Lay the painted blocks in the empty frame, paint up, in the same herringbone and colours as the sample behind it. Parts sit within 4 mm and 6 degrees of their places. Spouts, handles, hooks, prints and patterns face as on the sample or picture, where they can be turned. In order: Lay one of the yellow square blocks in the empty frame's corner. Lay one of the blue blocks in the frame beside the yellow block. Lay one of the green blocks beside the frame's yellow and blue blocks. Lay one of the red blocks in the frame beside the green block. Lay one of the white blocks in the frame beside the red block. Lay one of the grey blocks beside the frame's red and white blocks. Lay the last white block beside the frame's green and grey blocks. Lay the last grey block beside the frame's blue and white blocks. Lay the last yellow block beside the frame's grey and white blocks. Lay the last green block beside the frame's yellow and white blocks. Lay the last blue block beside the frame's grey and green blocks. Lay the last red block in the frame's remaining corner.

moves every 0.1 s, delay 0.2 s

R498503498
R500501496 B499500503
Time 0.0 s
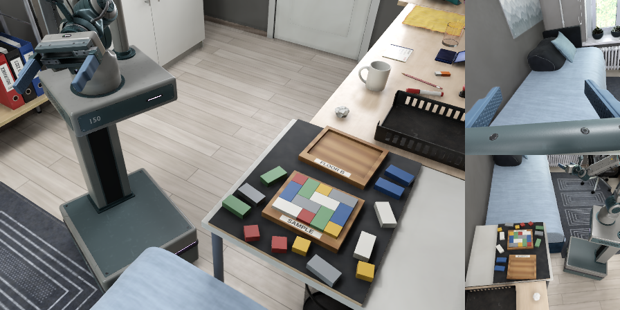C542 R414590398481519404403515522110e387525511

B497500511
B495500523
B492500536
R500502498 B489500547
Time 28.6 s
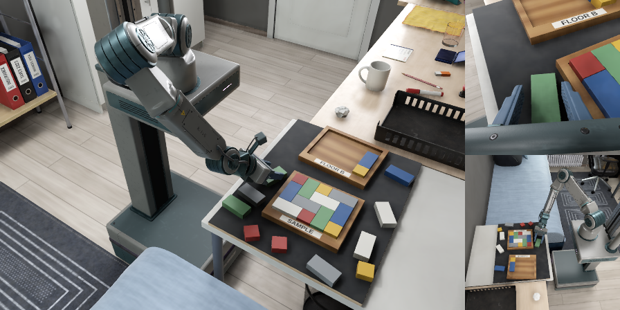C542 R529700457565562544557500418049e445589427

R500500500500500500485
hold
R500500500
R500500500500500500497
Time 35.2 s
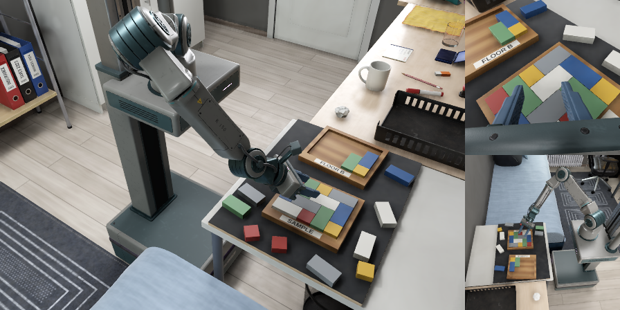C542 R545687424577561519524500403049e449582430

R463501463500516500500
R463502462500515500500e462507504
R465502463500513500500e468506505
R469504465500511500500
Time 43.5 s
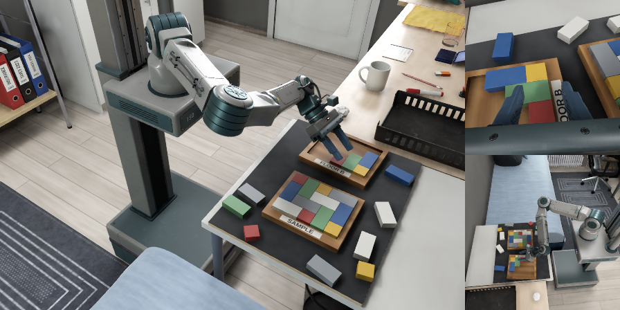C542 R583688460554561442427500432049e496625432

R515497472499518500500e521489512
R514499473500518499500e520491512
R514498473499519499500
R513502474499519500500e520500514
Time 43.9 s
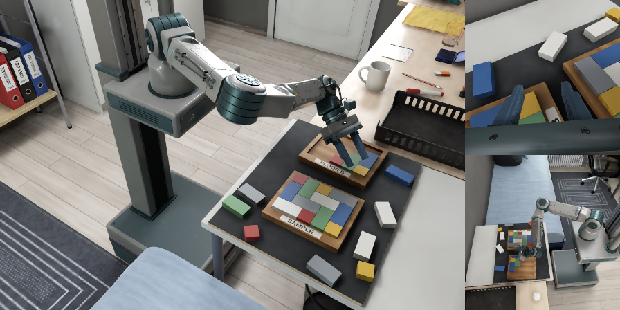C542 R589687448538560430412500453049e505620436

R513502474500518500500
R513501472500518500500
R514502471499518500500e522500518
R515504470499517500500
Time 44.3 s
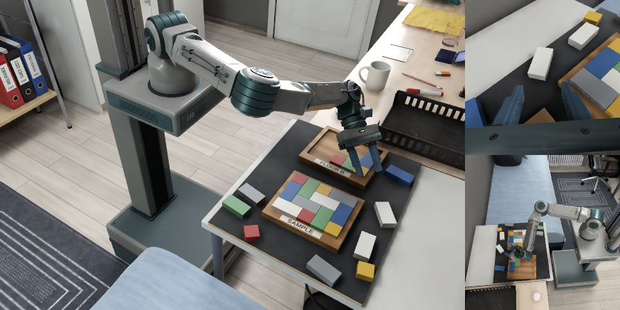C542 R594688436518560422403500478049e513621442

R515506471499516500500
R510510477500512500500e513517514
R505513485500508500500
R501510493
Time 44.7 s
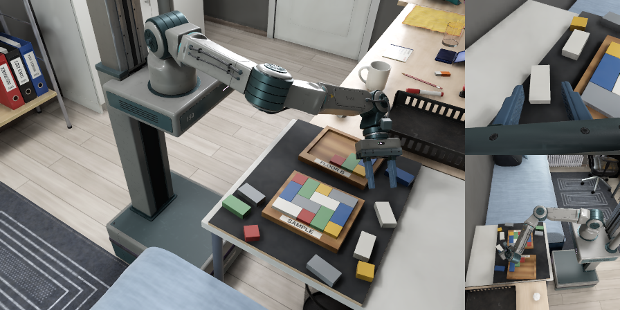C542 R599690425500559419400500500049e521624449

hold
hold
hold
R501504490
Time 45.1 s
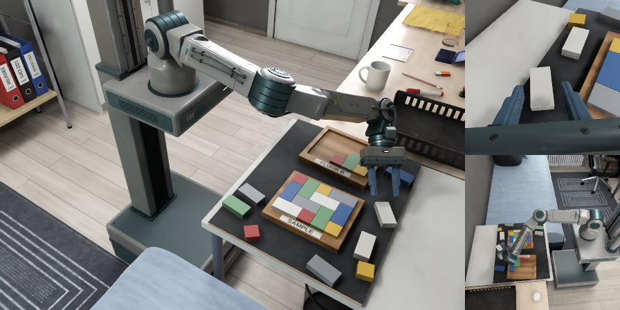C542 R599693423497559419400500503049e522626451

R502508482500499499500
R502513479
R502514484
R501514491
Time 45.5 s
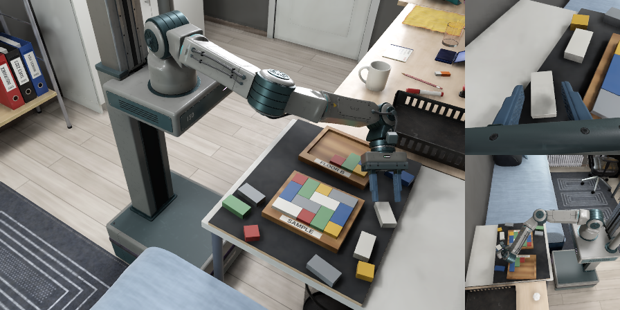C542 R600696417498559419400500502049e521628450

R501511496
R500506499
hold
hold
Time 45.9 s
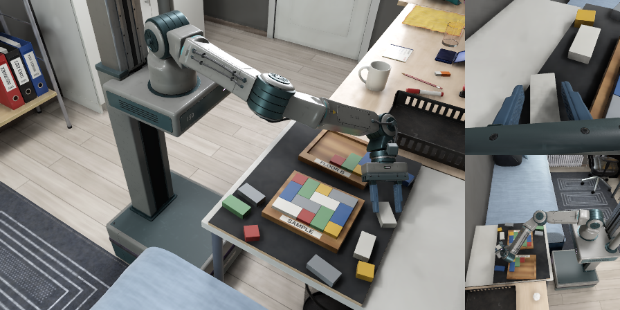C542 R600700414498559419400500502049e522630451

R500499500500500500485
hold
R500500500
R500500500500500500497
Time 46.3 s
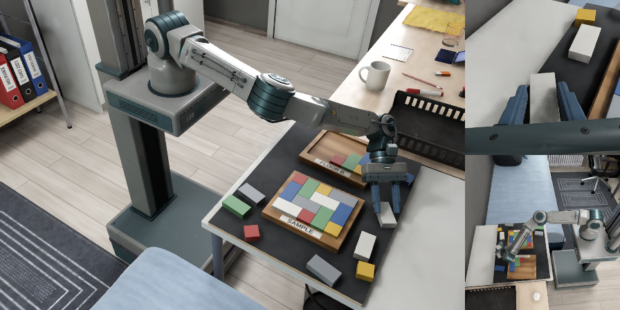C542 R600700415499559419400500502036e522630451

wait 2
R500491500e498499497
R500482501
R498471503500497500500
R494467509500494500500
R487470522500489500500e481473480
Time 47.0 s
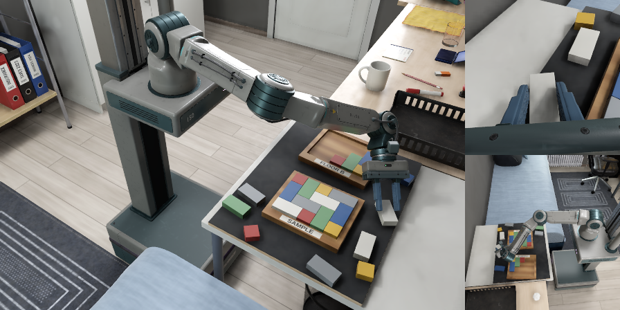C542 R600695415499559419400500502036e520627449

R480478534500486500500
R477487541500483500500e476482480
R476494542500482501500e479486484
R477499542500481500500e482490487
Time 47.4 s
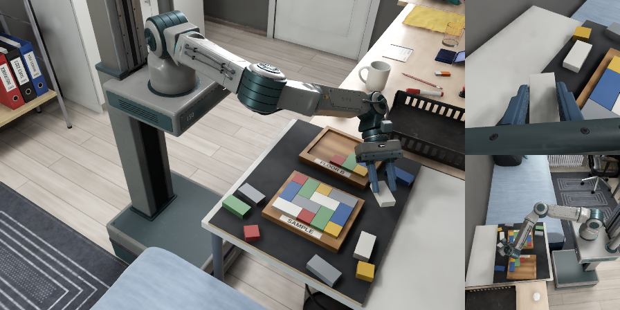C542 R594685425512559420401500485036e511616441

R478500540500481500500e483489489
R478501540500481500500e487490492
R478502539500481501500e489492494
R478501540500481500500e490492495
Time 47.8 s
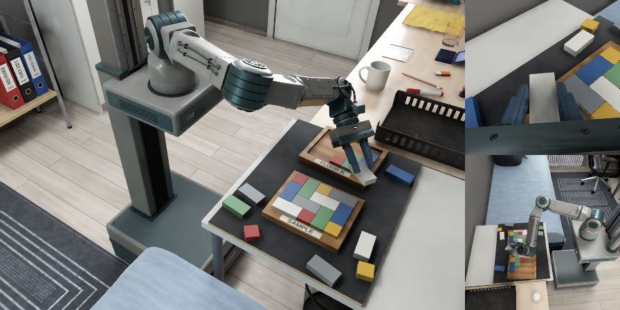C542 R586684443533559426409500459036e504612436

R477503541500482500500e492496496
R476503543500482500500e494496496
R476503543500483500500e498498498
R478506539500486501500e503502501
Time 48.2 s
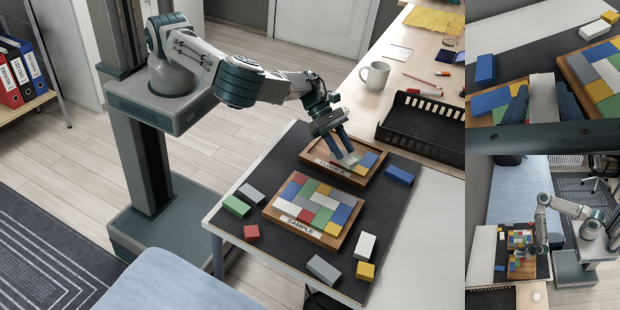C542 R577684460551558437422500437036e500609435

R483510532500490501500e507506503
R490513520500493500500e505508501
R495514508500496500500e502510500
R499510501500498500500e500506499
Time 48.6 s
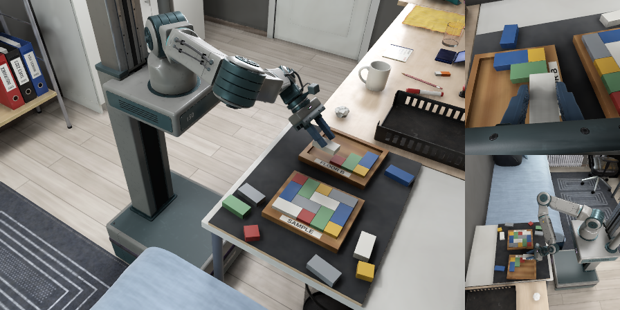C542 R569687475562559448435500424036e502611435

hold
hold
hold
R500500500
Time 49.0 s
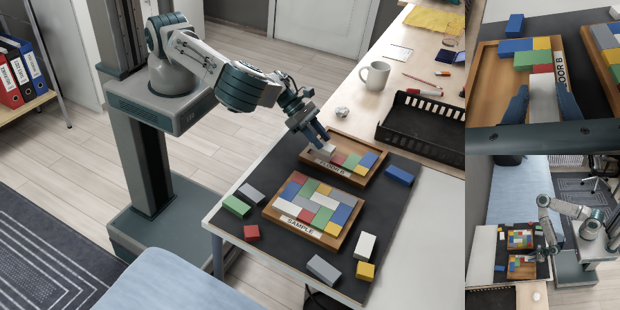C542 R569691476563559449438500422036e502613435

R500502500
R499505501
R499506501
R500506500
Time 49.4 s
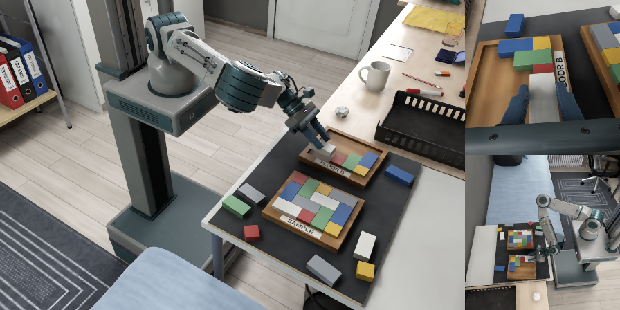C542 R569691476563559449438500422036e503613436

R500506500
R500505499501500499500
R499505499
R499505498500500500500
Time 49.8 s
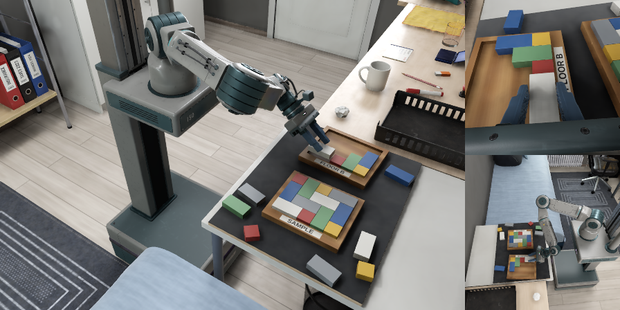C542 R569694476563559450438500422036e503615436

R499505499
R500505499
R500506499e499507499
R501505499
